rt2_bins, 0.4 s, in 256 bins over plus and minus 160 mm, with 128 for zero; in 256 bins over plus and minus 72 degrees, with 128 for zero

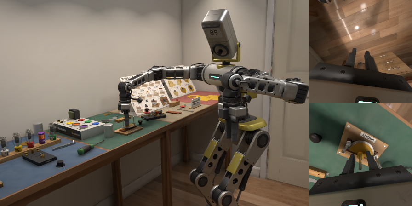R 570 -221 51, -1 0 -100, 36 93 0, 34. L 384 486 147, -1 0 -100, 6 100 0, 26. Base. Camera 1020 1278 501, -38 -90 -21, -92 40 -4

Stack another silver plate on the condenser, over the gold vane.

0 128 128 161 128 128 128 177 128 128 128 128 128 128 195 128 128 128
